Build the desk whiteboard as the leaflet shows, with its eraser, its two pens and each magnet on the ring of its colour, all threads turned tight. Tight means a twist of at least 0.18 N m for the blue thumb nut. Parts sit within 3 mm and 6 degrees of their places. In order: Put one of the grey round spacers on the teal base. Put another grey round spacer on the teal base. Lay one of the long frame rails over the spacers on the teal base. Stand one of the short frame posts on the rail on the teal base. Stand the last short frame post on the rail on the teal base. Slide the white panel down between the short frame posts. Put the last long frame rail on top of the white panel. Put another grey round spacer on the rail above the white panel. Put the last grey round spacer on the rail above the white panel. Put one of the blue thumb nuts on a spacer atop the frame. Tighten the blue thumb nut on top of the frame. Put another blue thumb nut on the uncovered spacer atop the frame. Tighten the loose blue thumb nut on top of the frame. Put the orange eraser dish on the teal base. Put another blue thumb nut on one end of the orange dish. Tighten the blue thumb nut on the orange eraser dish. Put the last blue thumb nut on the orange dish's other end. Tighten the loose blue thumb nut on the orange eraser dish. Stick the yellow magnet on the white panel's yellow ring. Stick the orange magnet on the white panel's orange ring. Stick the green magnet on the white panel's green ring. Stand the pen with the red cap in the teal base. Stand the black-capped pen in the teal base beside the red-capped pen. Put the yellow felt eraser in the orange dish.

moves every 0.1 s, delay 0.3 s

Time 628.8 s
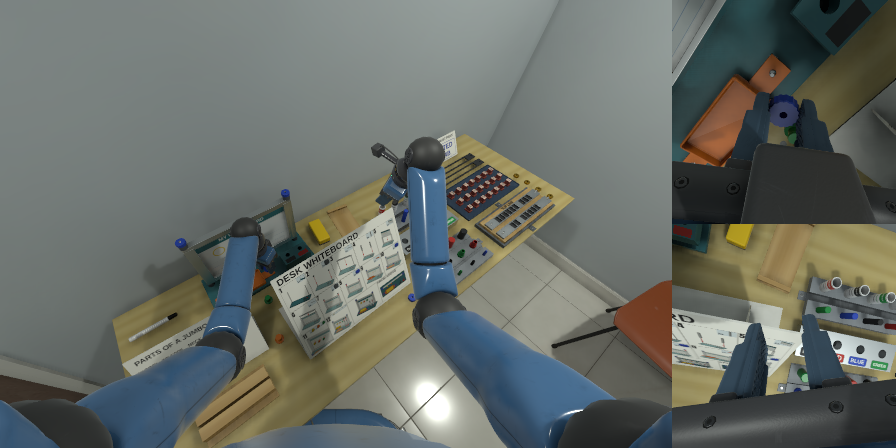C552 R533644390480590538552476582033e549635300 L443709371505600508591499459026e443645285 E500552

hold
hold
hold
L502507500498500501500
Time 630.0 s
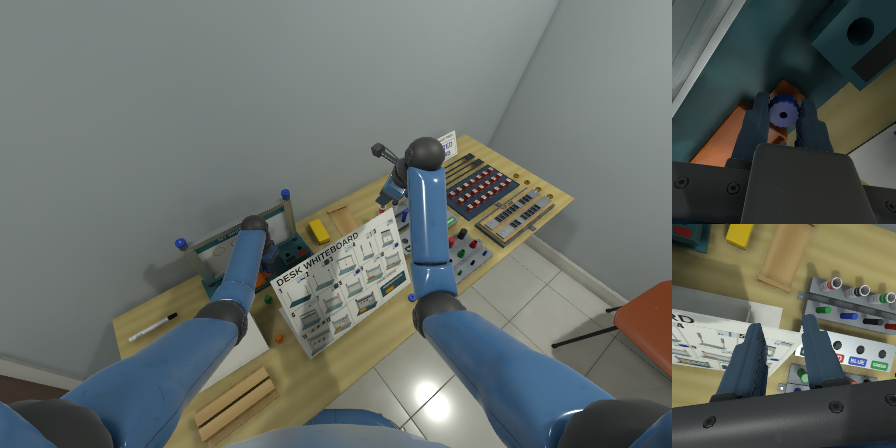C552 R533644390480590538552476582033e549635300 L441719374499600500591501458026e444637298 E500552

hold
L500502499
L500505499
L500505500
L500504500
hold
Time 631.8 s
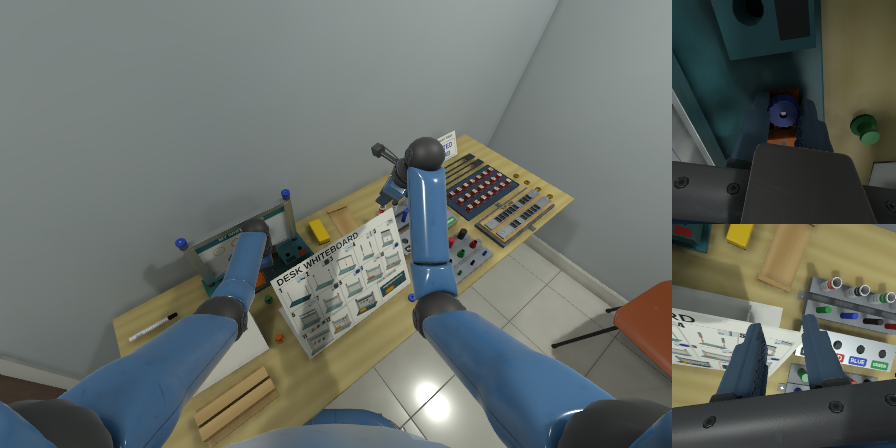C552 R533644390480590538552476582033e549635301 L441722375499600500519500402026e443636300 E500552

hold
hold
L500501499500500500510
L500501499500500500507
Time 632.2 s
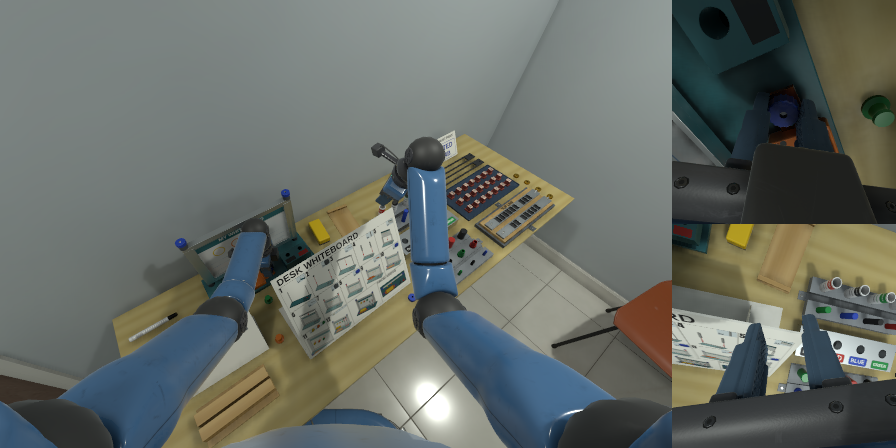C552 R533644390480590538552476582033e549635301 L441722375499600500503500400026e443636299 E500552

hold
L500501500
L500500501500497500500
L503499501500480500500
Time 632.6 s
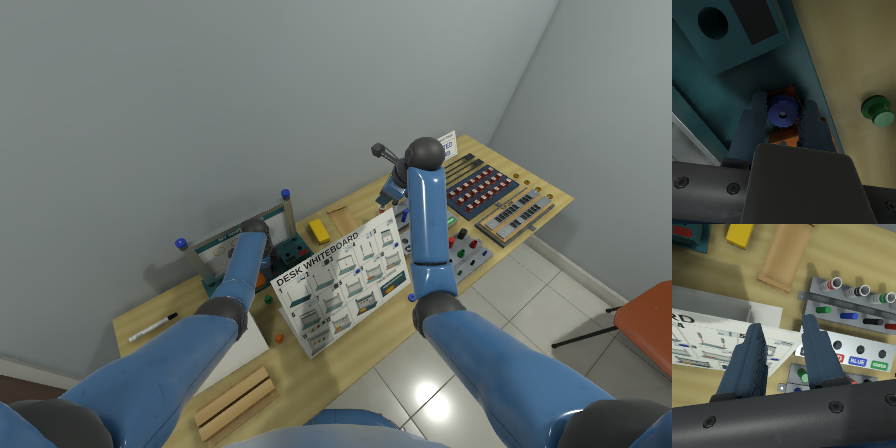C552 R533644390480590538552476582033e549635300 L441722374499600500502500400036e443636299 E500552

L506499502500461500500
L504500503500453500500
L500500503501452500500
L498499502501452500500
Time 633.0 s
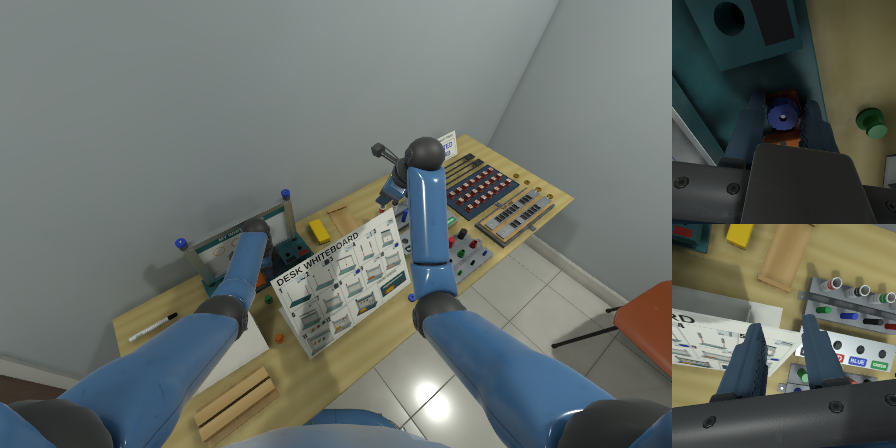C552 R533644390480590538552476582033e549635300 L442722375499600500524500403033e444635300 E500552

L497500501500451500500
L497500501500451500500
L497499500500455500484
L498499500500473500500
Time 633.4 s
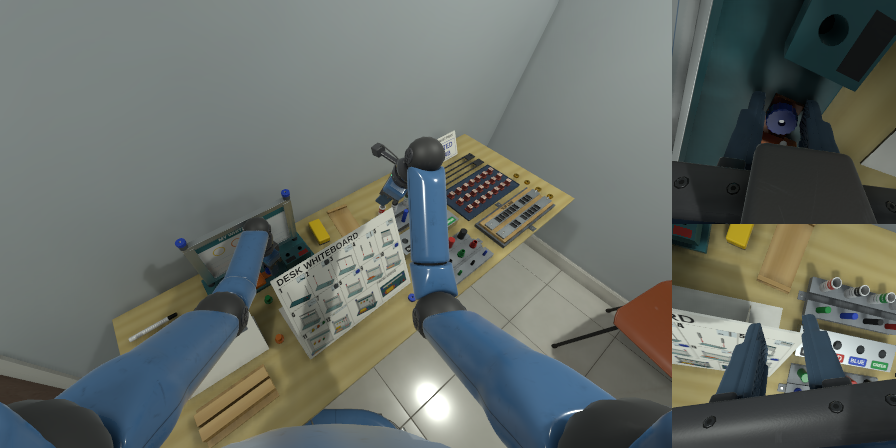C552 R533644390480590538552476582033e549635300 L442722376499600500582501443033e444634301 E500552

L500500500500490500500
hold
hold
hold
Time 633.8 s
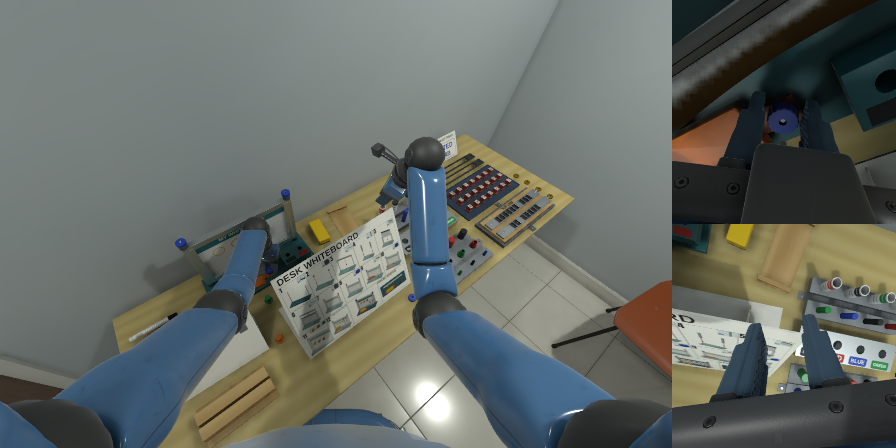C552 R533644390480590538552476582033e549635300 L441722376499600500600500493028e443634302 E500552

L500499500500504500500
L501499500500522500500
L502499500500541500500
L503499499500549500500
L503499498500551500500
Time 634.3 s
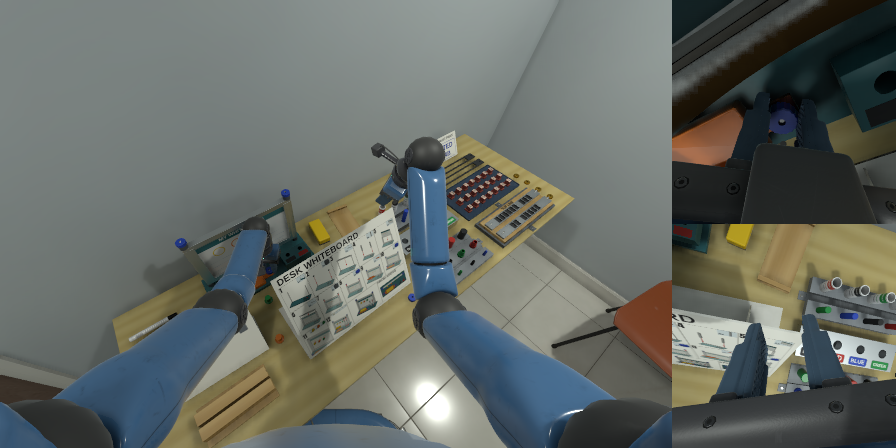C552 R533644390480590538552476582033e549635300 L441722376500600500600500491026e443634302 E500552

L502499498500551500500
L502499497500551500500
L502499497500551500500
L501499497499548500510
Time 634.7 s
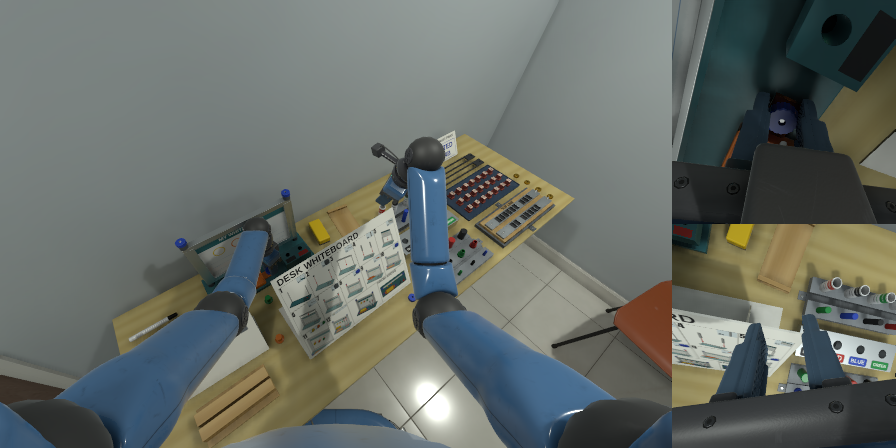C552 R533644390480590538552476582033e549635300 L442722376499600500571500430026e444635301 E500552

L501499498499530500507
hold
hold
L501499499500500500500
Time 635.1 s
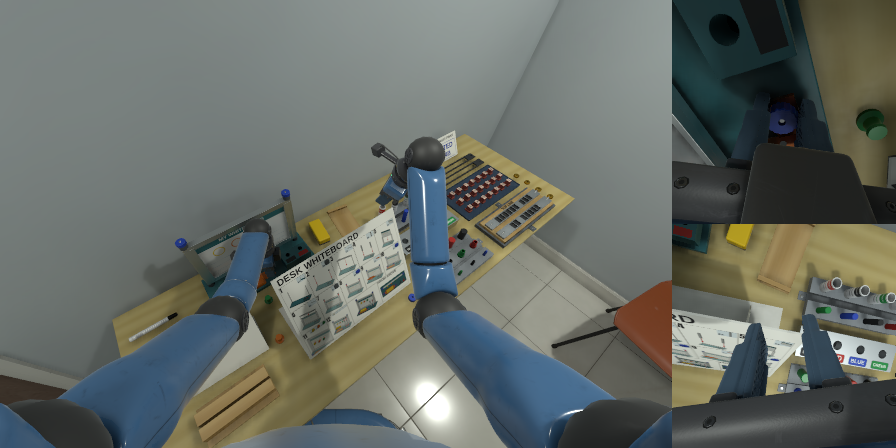C552 R533644390480590538552476582033e549635300 L443722375500600500503500400026e444636299 E500552

hold
L500500500500496500500
L499500501500478500500
L499500502500459500500
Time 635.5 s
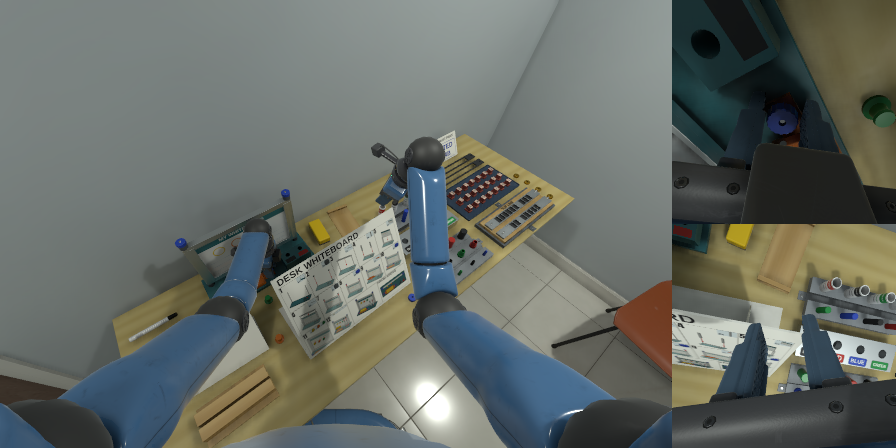C552 R533644390480590538552476582033e549635300 L443722375500600500494500400033e444636299 E500552

L499500503500451500500
L499500503500449500500
L498499502500449500500
L497499501500449500500
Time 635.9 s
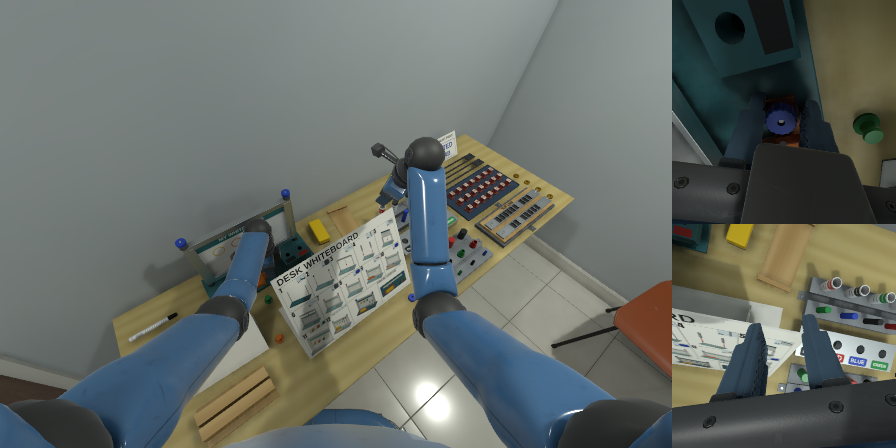C552 R533644390480590538552476582033e549635300 L443722375499600500526500404033e444635300 E500552

L497500501500449500500
L497500501501453500485
L498499501501470500500
hold
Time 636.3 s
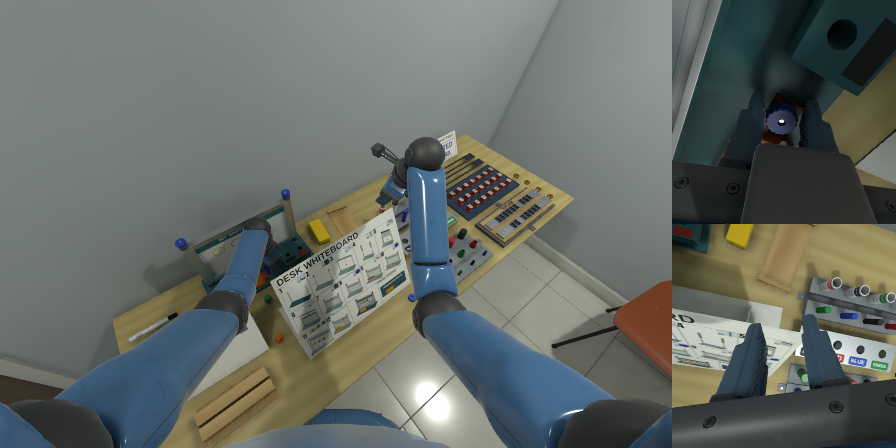C552 R533644390480590538552476582033e549635300 L442722376499600500586500449033e444634302 E500552

hold
hold
hold
L500500499500504500500
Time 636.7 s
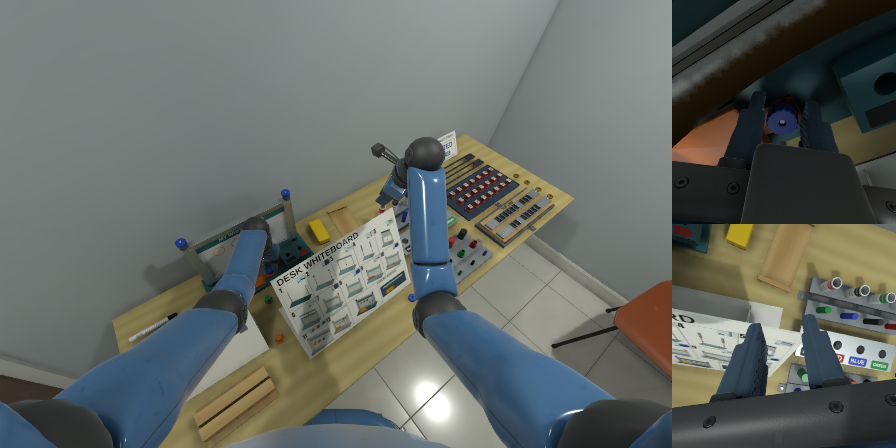C552 R533644390480590538552476582033e549635300 L441722377499600500600501493033e443634302 E500552

L501500499500521500500
L502500499499541500500
L503500498499550500500
L502500498500551500500
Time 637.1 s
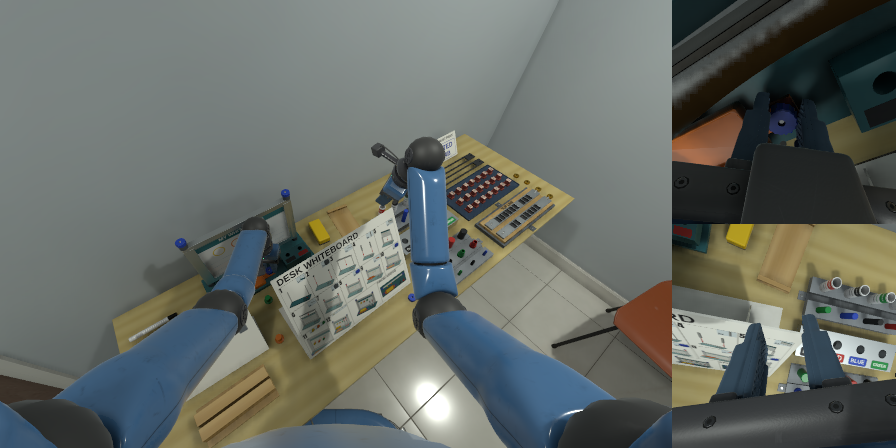C552 R533644390480590538552476582033e549635300 L441722377500600500600500491026e443634302 E500552

L502500497500551500500
L501500497500551500500
L501500497499551500500
L500500497499547500510
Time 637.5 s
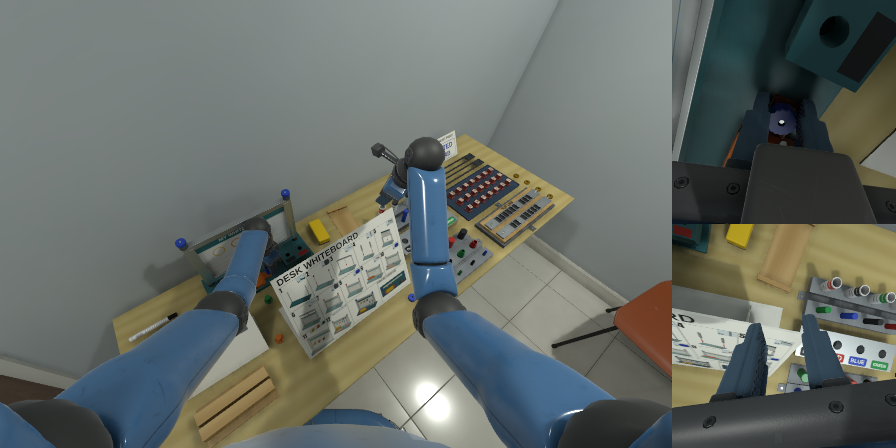C552 R533644390480590538552476582033e549635300 L442722376500600500571500429026e444634301 E500552

L500499498500529500507
L500499499500510500500
hold
L500500500500497500500
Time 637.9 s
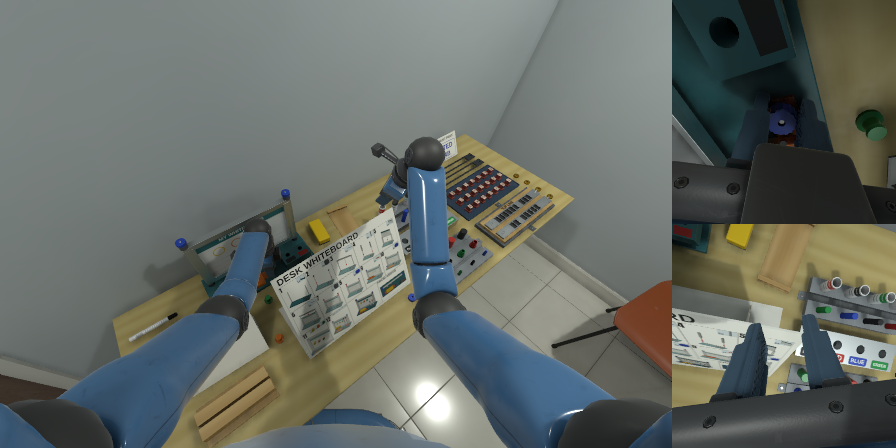C552 R533644390480590538552476582033e549635301 L443722375500600500503500400026e444636300 E500552

L500500501500478500500
L499499502500459500500
L499499503500451500500
L499500503500449500500
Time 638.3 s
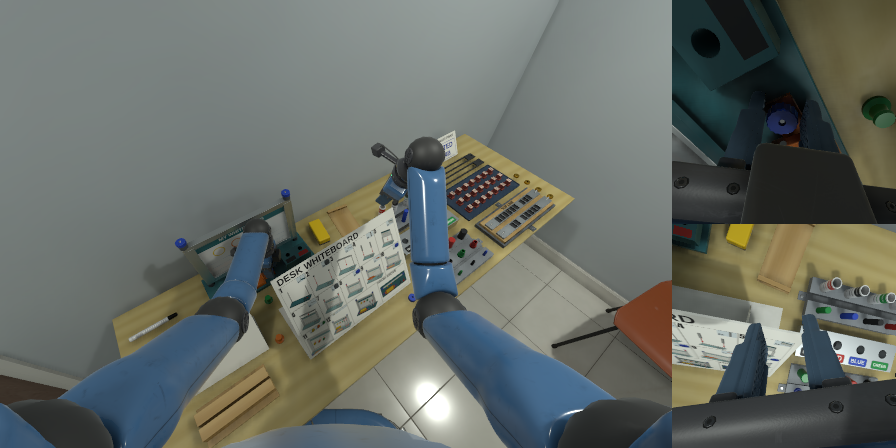C552 R533644390480590538552476582033e549635300 L443722375500600500496500400033e444636299 E500552

L498500502500449500500
L497500501500449500500
L497499501500449500500
L498499501500453500485
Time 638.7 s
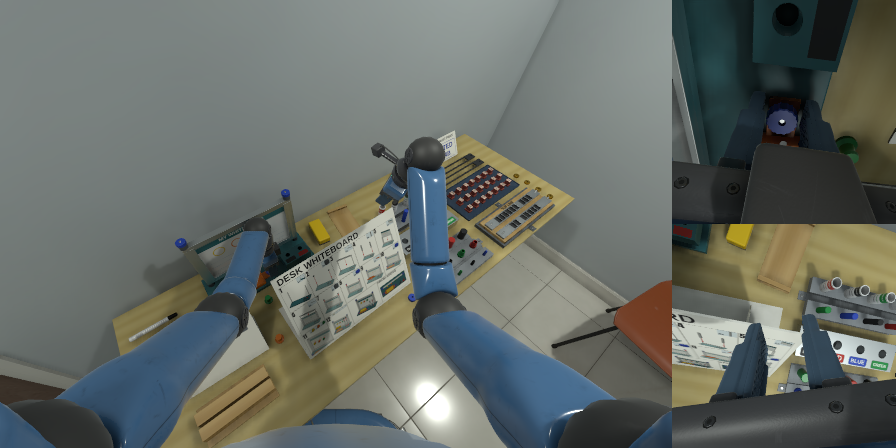C552 R533644390480590538552476582033e549635300 L443722376500600500561500421033e444634301 E500552

L499500500500470500500
L499500500
hold
hold
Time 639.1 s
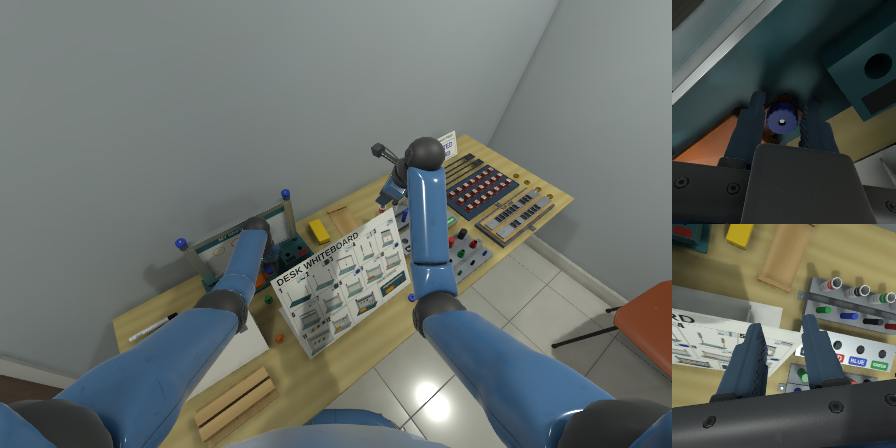C552 R533644390480590538552476582033e549635301 L442722377500600500599500483033e444634302 E500552

hold
L500499500500504500500
L501499500500521500500
L502499499500541500500
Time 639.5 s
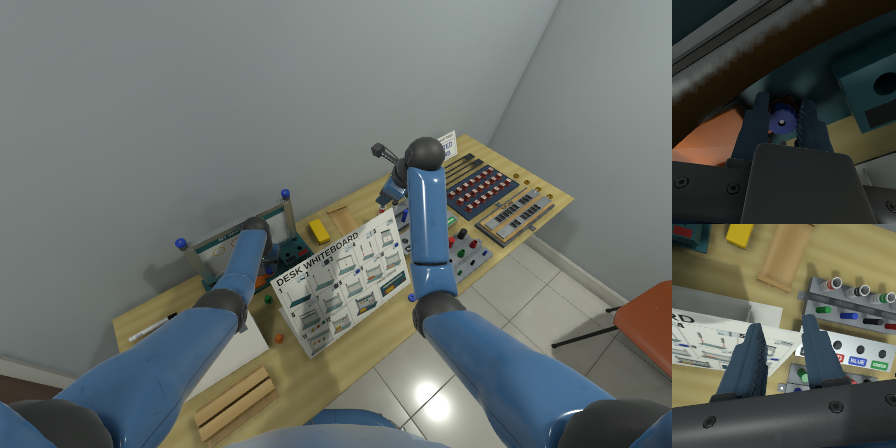C552 R533644390480590538552476582033e549635300 L441722376500600500600500493026e443634302 E500552

L503499499500550500500
L503499498500551500500
L502499498500551500500
L502499497500551500500
